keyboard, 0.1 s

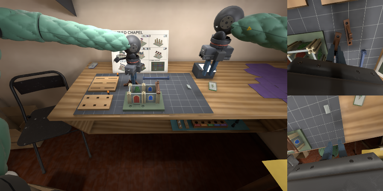R 299 281 492, 0 100 0, 100 0 0, 19. L -56 392 583, 0 100 0, 34 0 94, 8. Camera 462, 0 65 76, 100 0 0

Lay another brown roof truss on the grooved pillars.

L> d1 r12 s2 e2 x8
